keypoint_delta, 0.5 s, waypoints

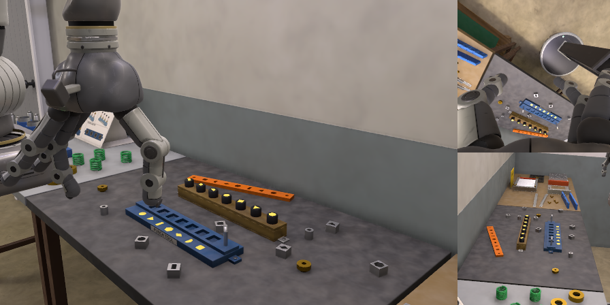R -164 206 540, 0 100 0, -97 0 25, 94, tips 0 -66 176, 30 124 158, 0 51 178, -30 124 158. Camera 1382, 0 29 96, 100 0 0

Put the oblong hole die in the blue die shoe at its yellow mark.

R511518565470500539530500461t500517500i500501499m500485500r500501499
